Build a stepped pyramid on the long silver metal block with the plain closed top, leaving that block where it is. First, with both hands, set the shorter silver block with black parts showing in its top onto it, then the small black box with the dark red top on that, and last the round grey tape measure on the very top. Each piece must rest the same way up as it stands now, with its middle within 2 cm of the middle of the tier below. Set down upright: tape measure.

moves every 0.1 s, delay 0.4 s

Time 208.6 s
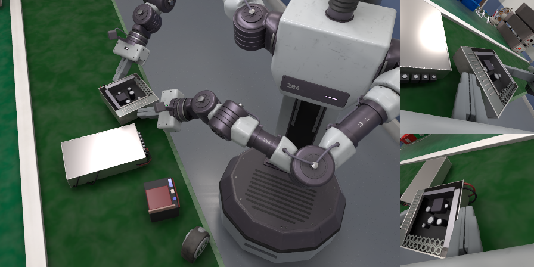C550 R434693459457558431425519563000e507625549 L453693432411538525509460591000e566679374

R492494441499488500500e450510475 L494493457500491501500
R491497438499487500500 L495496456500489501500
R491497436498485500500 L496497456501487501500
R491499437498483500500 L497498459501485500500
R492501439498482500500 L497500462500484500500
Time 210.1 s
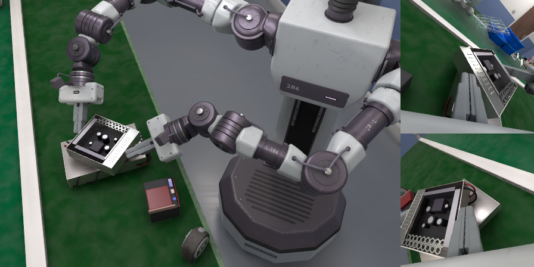C550 R420689403497558418404520517000e461635512 L450689389410538479463460584000e570674367

R506500498 L498498503
R506502498 L498501503
R506505498 L498504503
R506507497 L499506504
R507507497 L499505504
R507504497 L498503503
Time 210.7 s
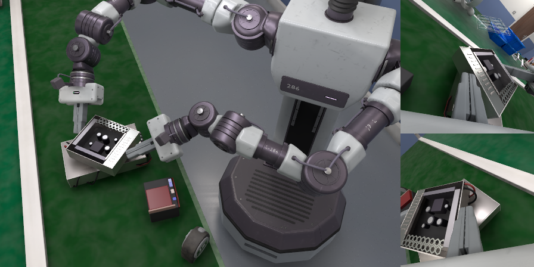C550 R420689403497558418403519517000e461635512 L450689389410538478463460584000e570674367

L498500503
hold
hold
R505501498 L499500502
R503500499 L501500502
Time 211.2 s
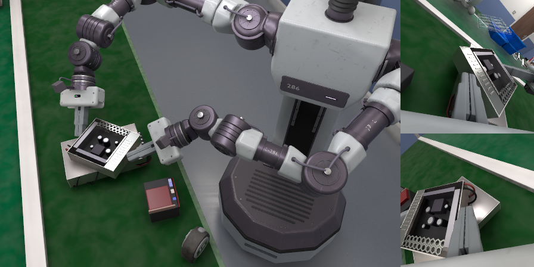C550 R420692403497557418403519517000e460635512 L451692389410537478463460584000e571675367

R500499501 L504498500
R497496502 L507496498
R492490505 L511489496
R491484506500500500514 L515483496500500499514
R495478503500499500500 L520477498499501499500
R504474498501497501540 L523473504497502498540
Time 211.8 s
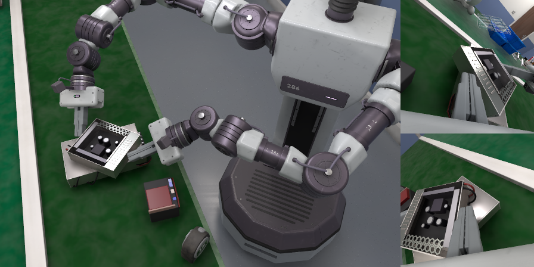C550 R420692403498557418403520516000e460635511 L451692389410537479464460584000e571675366

R516472490501496502538 L528470512495504496535
R527473485501494503540 L531469519494506494540
R531478483501494503540 L530473521493506494540e484495514
R530483484501494503540e495507492 L527478519493505494540e479486515
R529487484502495503540 L524480519494505495540e482465503
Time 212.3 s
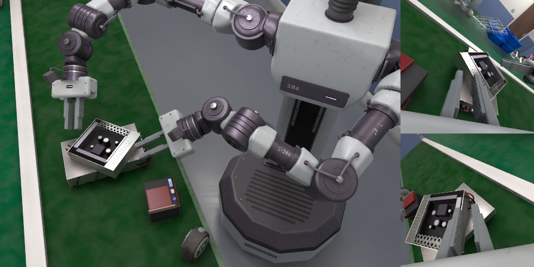C550 R418684404500558418403519514022e460635511 L460683388410538480465463586023e574675363

R532489482502494503540 L525479520494505495540e488429488
R535491481501494503536 L529478521493506494537e498399480
R539492479501493503528 L533478521492506492531e501390489
R543494477502493503500 L536476524492507491500e506395503
R548497473502492504500 L539474527491507490500e510401514
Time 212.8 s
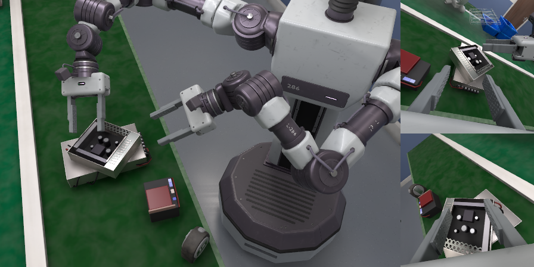C550 R431675395504560420401514505067e459636509 L473671398411544484471474592068e568671367

R550503472502491504500 L539474527491507491500e514412520
R549506472502491504500 L536476525492507492500e518425523
R545514475502491504500 L527482519494505494500e518443519
R541523478502491505500 L519487514496504495500e516459516
R533531483502492504500 L511493508e511475510
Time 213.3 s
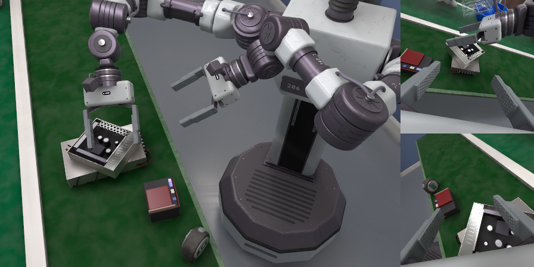C550 R452673384510562423401508493100e454641500 L489660409415552487480491597103e570623364

R526532487501493503500 Le507486505
R518527491501495502500
R512519495501497502500
R506509498
R503503500500499501500
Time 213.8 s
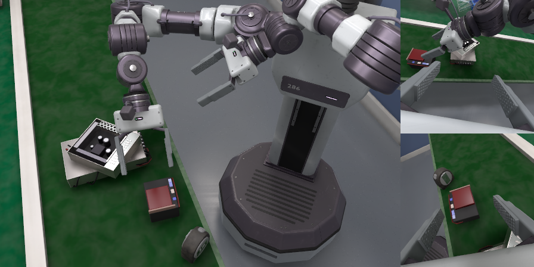C550 R471683373517566427402502479100e450649484 L498653416419557488486499599103e577596373

hold
L502499501499500500500
hold
hold
R502502497
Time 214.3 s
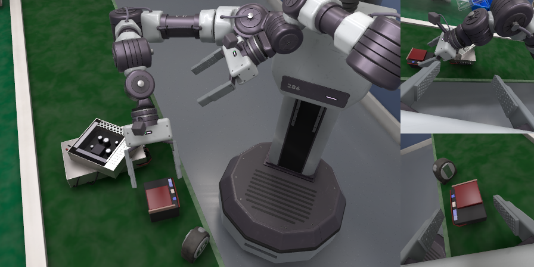C550 R475690371518567428403500475100e449653480 L498653416419557489486499599103e578594373

R503506494
R505513489
R506517485
R507520483
R506521482
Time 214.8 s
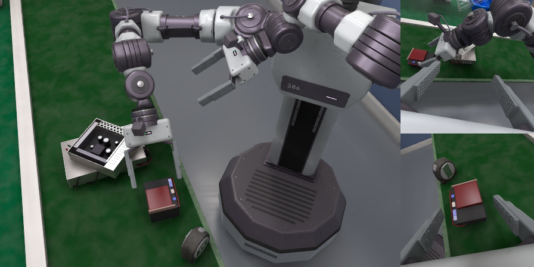C550 R475691370519567428403500475100e449653480 L498653416419557488486500599103e578594374

R505518485
R504513489
R503508493
R502505497
hold
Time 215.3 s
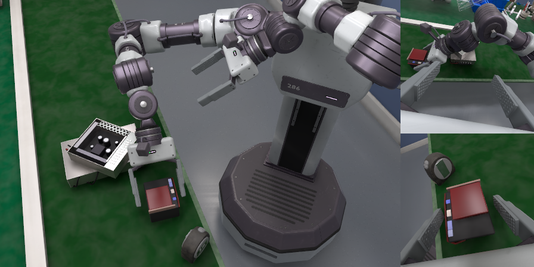C550 R477699363519567428403500475100e449659473 L498653416419557488486500599103e578594374

R502499500
hold
R501498500500500500460
R501499500500500500460
R501499500500500500460
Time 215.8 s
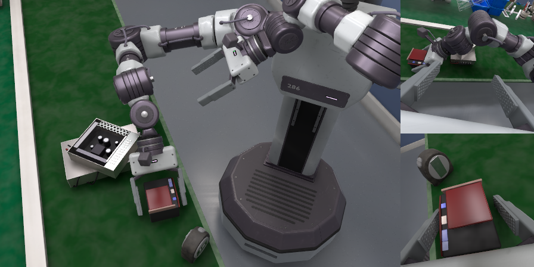C550 R478703360519567428403500475100e450662470 L498653416419557488486500599103e578594374

R501499500500500500460
R501499501500500500460
R501499501500500500460
R501499501500500500490
R501499500500500500490
R501499500500500500490
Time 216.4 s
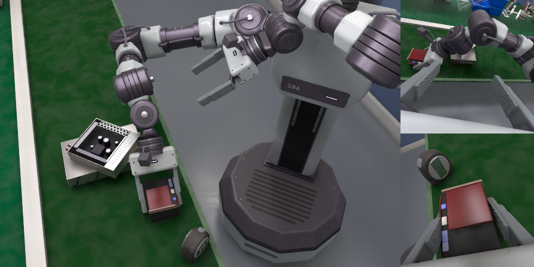C550 R478703359519567428403500475072e450662469 L498653416419557488486500599103e578594374

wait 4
R501496501
R500491502500501500500
R498482503500502500500
R496473504500503500500
R494462506500504500500
R491455508500505501500
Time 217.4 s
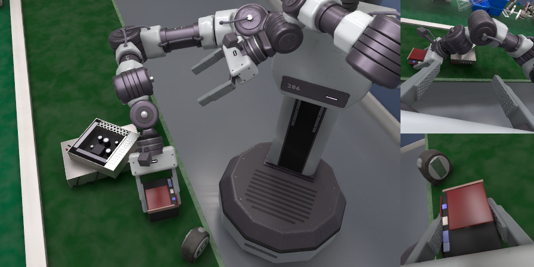C550 R478703359519567428403500475071e450662469 L498653416419557488486500599103e578594374

R485453513500507501500
R479456518500509500500
R472464524500510500500
R467473528500510500500
R461486533500510500500
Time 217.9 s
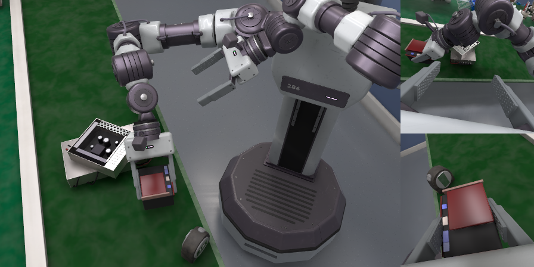C550 R475692361516567427402500479071e449656470 L498653416419557488486500599103e578594374

R457495536500511500500
R456502538500511500500
R457505538500511501500
R462507534500510501500
R468507528500508501500
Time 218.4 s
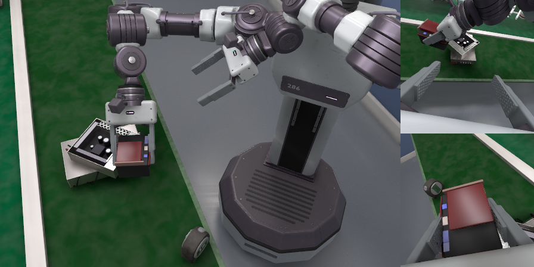C550 R460674373503567426400500496071e449647481 L498653416419557488486500599103e578594374

R477505520500506500500
R484504515500504500500 L501500500
R492502508
R498500503500501500500
hold
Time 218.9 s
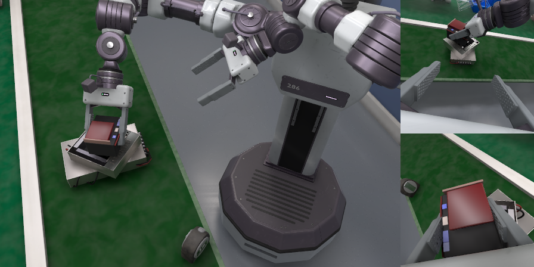C550 R440677390490567426401500513071e455640502 L498653416419557488486500599103e578594373

hold
hold
R501501501
R501503501
R501507501
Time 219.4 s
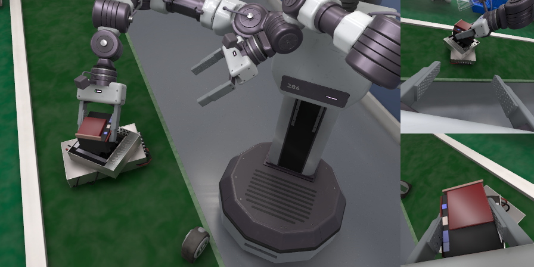C550 R436679394487567427401500517071e457637506 L498653416419557488486500599103e578594373

R502508501
R502507501
R502504500
hold
hold
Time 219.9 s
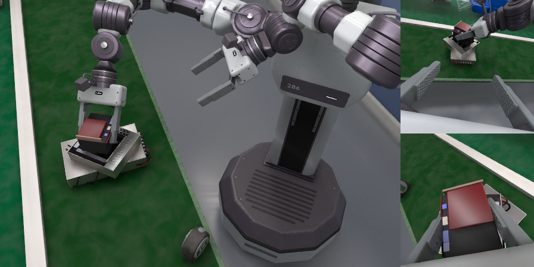C550 R436681394487567427401500517071e457637506 L498653416419557488486500599103e578594374

hold
R501499501
hold
R501499501500500500524
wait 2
R501499500
hold
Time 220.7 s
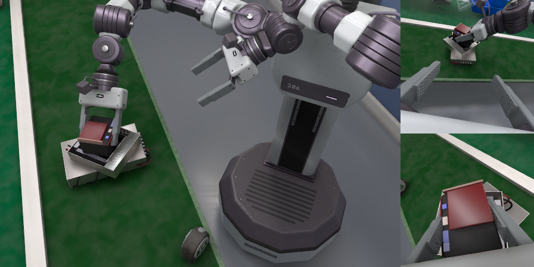C550 R436683394487567427401500517071e457637506 L498653416419557488486500599103e578594373

hold
R502497501
R502495503
R502489507
R503483513e505497509
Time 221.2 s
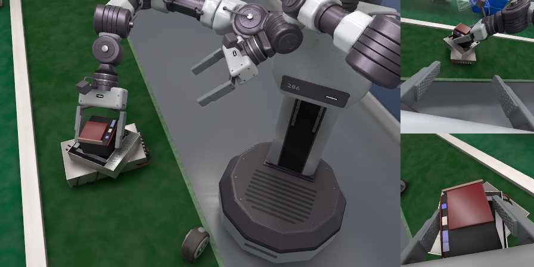C550 R436683394487567427401500517095e457637506 L498653416419557488486500599103e578594373

R505474518
R506467522
R506464518500500500497
R507467508
R507475491500501500490
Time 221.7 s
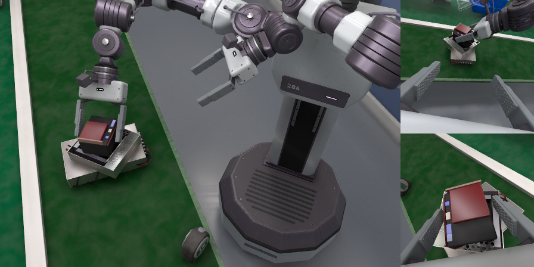C550 R436679397487567427401500517095e459636508 L498653416419557488486500599103e578594373

R508484472
R508492456500502500489
R508496446500502500500e472531425
R510498442500503500492e479520424 Le499500500
R512498441e487505431 Le499502500
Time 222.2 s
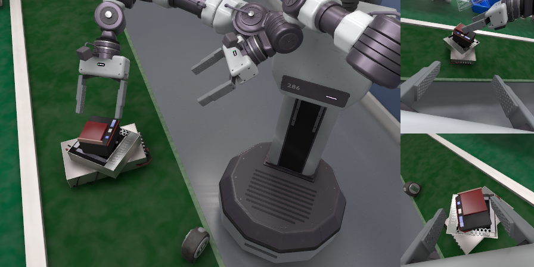C550 R439664400487567427402500518085e460634511 L498653416419557488486500599103e578594373

R514498441500503501500e493494438 Le499503501
R516498442500503501500e498488445
R520498444500504501500e501483448 Le499501499
R524499446500504501500e505478450
R530499450500504501500e508475453
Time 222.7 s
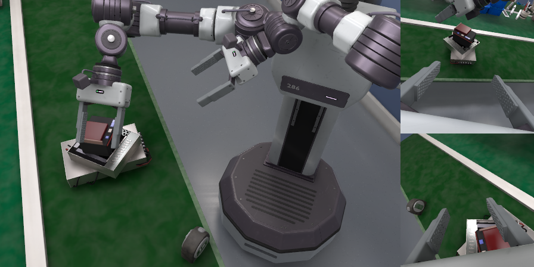C550 R443663374485567427402501521073e449645478 L498653416419557488486500599103e578594374

R535498454499504500500e511473456
R541498462499504500500e514471458
R546499470499504500500e517467462
R551500480500504501500e519465466
R554503489500504501500e522463469
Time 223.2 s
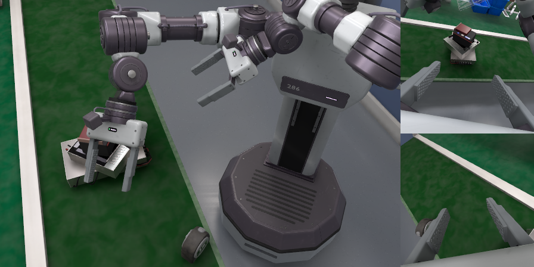C550 R454663348480567429404500527073e450636452 L498653416419557488486500599103e578594374

R553510497500504500500e524464472
R548519502500504500500e525467474
R542530506500504500500e524476473
R536540508500503500500e525485470
R531544509500503500500e523497468
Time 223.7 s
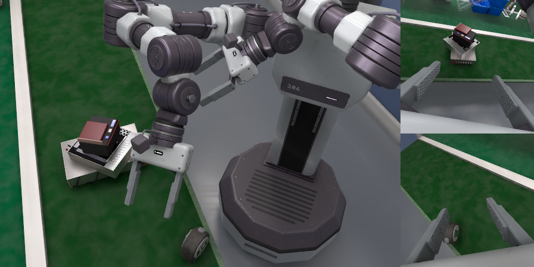C550 R474664336476567430405500533073e458619434 L498653416419557488486500599103e578594374

R527541508500503500500e522504467
R522533506500503499500e522502471
R516523505e518499479
R509512504
R505505502
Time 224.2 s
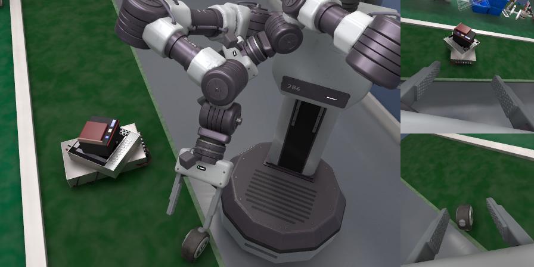C550 R495681339471566431408500539073e471608420 L498653416419557488486500599103e578594374

hold
hold
hold
R500502498499500501500 L506499502500502500500e506500493
R498506495498500502500 L511499503500505500500e513497490
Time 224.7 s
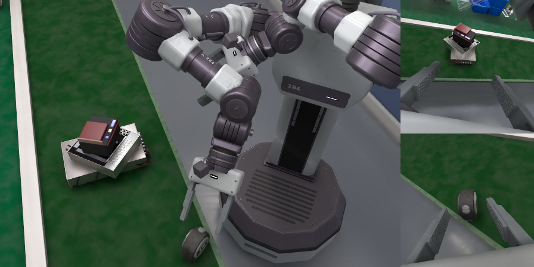C550 R500690341470567432409501541073e478608411 L498653416419557488486500599103e578594374

R496513490496500502500 L519499505500509500500e521496483
R495517486495500503500 L526498506500513500500e526502474
R493520483494500503500 L534499509500517500500e530512464
R493520483494500503500 L538499510500519500500e532520460
R494516486495500502500 L537500510500518500500e531523462
R496512489 L532500510501516500500e528523467
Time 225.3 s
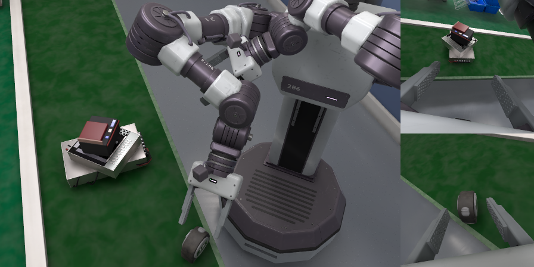C550 R499692338469565430409500541073e478611410 L502653417418557493492500600103e582592371

R498506493 L524500508501512500500e521520475
R498504497 L517499505500508500500
L509499503500504500500
L504500502500502500500
hold
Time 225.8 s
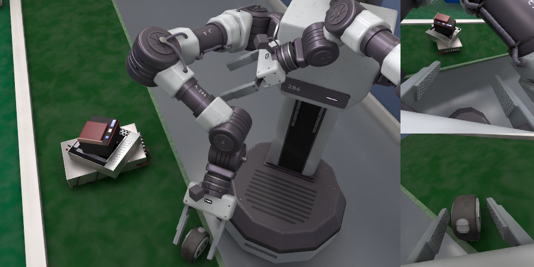C550 R496701331466558426409500541073e476622406 L518653421420557516520500598103e596599356

R502499500500500500460
R502499500500500500460 L501499501
R501499500500500500460
R501499501500500500460
R501499501500500500460
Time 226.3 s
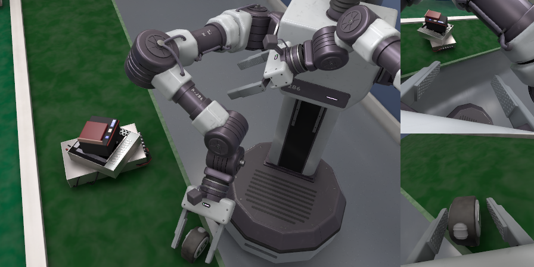C550 R495703330467558425409500541073e475624407 L522653422421557523528500596103e600602352

R501499501500500500460
R501499501500500501460
hold
hold
hold
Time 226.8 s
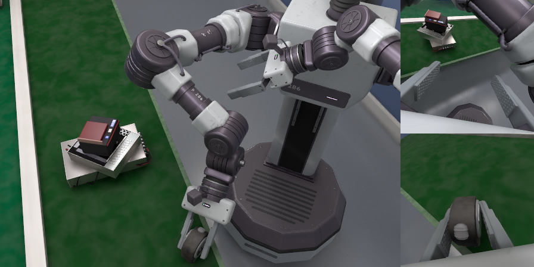C550 R495703330467558426409500541041e475624407 L522653422421557523527500596103e600602352

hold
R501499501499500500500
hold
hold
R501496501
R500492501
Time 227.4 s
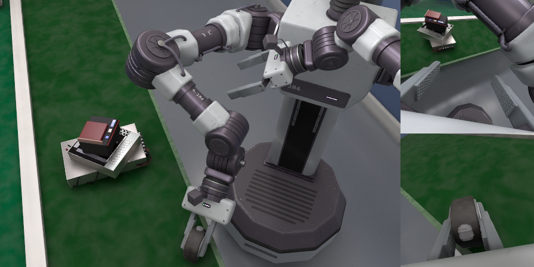C550 R495703330466558426409499541031e475624406 L522653422421557523527500596103e600602352

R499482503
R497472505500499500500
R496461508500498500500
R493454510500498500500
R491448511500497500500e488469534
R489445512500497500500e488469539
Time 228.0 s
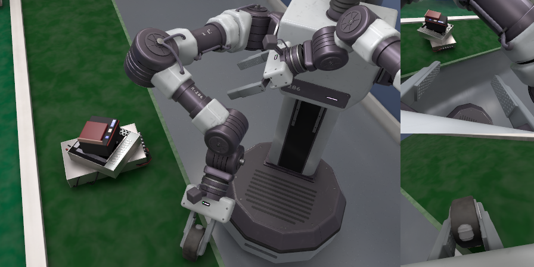C550 R495700330466557425409500541031e475622408 L522653422421557523527500596103e600602352

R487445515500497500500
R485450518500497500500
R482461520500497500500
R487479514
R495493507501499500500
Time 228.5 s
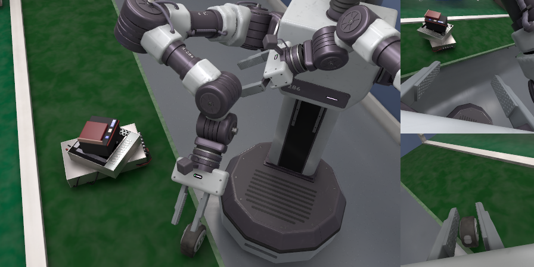C550 R490678334470557424407500537030e470608422 L522653422421557523528500596103e600602352

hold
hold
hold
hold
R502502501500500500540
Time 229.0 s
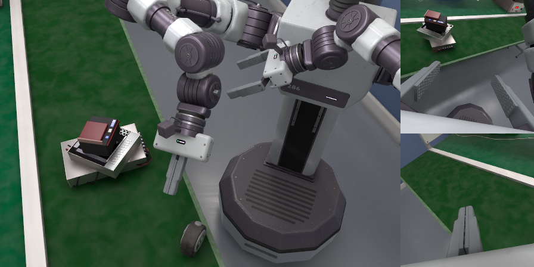C550 R484663342473557423406500533000e463604438 L522653423421557522527500596103e600602352

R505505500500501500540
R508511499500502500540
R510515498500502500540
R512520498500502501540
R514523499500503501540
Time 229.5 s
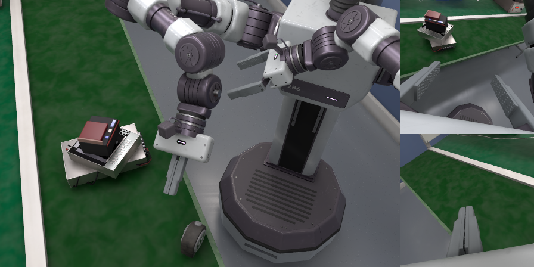C550 R484663341473558423406500533000e464604438 L522653423421557523527500596103e600602352

R515524499500504500540
R515525498500504500500
R514525498499503500500
R514526498500503500500e519507469
R511527497500503500500
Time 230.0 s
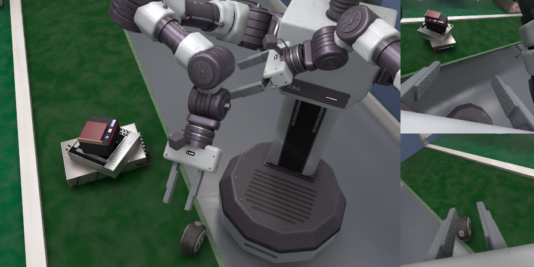C550 R488672341470558424407500537041e467605429 L522653422421557522527500596103e600602352

R509529495500503501500
R504532493
R501532492
R497530492
R497525492
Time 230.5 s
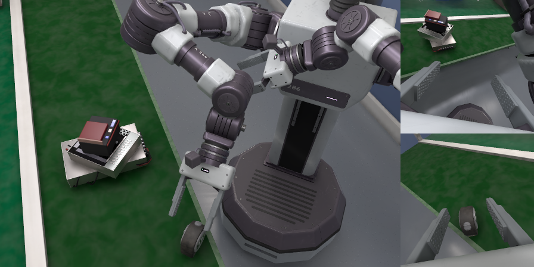C550 R495684339466558426409500542072e476608414 L522653422421557522527500596103e600602352

R497518493
R498511494
hold
hold
R501499501
